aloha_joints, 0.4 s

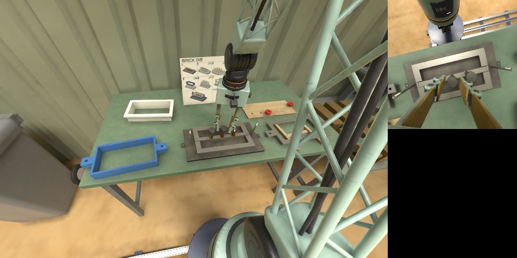R joints 6 18 136 0 27 -162, 515 -51 115, 0 0 -100, 40 91 0, 47. Torso joints 70. Base. Head -11 48. Camera 57 195 648, 66 -13 -74, -19 -98 0
[0.103, 0.306, 2.373, -0.006, 0.467, -2.824, 0.26, 0.070, 0.000, 0.000, 0.000, -0.193, 0.837]

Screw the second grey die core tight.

[0.103, 0.306, 2.374, -0.004, 0.466, -2.669, 0.13, 0.070, 0.000, 0.000, 0.000, -0.194, 0.837]
